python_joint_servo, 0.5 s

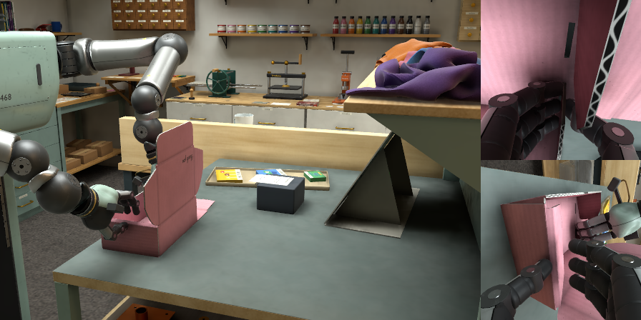R joints 87 52 -109 86 -30 48 44, 565 -147 941, -7 85 -52, -8 52 85, 17, tips 0 -19 145, 23 17 147, 0 16 147, -23 16 147. L joints 98 20 -116 103 -64 -21 90, 573 83 875, 39 3 -92, -14 99 -3, 0, tips 0 10 145, 23 -5 142, 0 -6 146, -23 -7 146. Torso joints 735. Base. Camera 1223 -973 1352, -40 88 -26, 91 41 0
right.servo_j([1.519, 0.910, -1.902, 1.500, -0.529, 0.831, 0.773])
right.gripper.move(0.017)
right.move_thumb(0.000, -0.019, 0.145)
right.move_index(0.023, 0.017, 0.147)
right.move_middle(0.000, 0.016, 0.147)
right.move_ring(-0.023, 0.016, 0.147)
left.servo_j([1.708, 0.349, -2.023, 1.795, -1.115, -0.358, 1.566])
left.gripper.move(0.000)
left.move_thumb(0.000, 0.010, 0.145)
left.move_index(0.023, -0.005, 0.142)
left.move_middle(0.000, -0.006, 0.146)
left.move_ring(-0.023, -0.007, 0.146)
torso.move(0.735)
base.move(0.000, 0.000, 0.000)

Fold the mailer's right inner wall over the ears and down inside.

right.servo_j([1.518, 0.906, -1.902, 1.495, -0.529, 0.832, 0.774])
right.gripper.move(0.007)
right.move_thumb(0.000, -0.012, 0.143)
right.move_index(0.023, 0.015, 0.146)
right.move_middle(0.000, 0.013, 0.146)
right.move_ring(-0.023, 0.012, 0.146)
left.servo_j([1.692, 0.342, -2.040, 1.787, -1.103, -0.382, 1.558])
left.move_thumb(0.000, -0.003, 0.139)
left.move_index(0.023, -0.001, 0.144)
left.move_middle(0.000, -0.001, 0.144)
left.move_ring(-0.023, 0.000, 0.143)
torso.move(0.734)
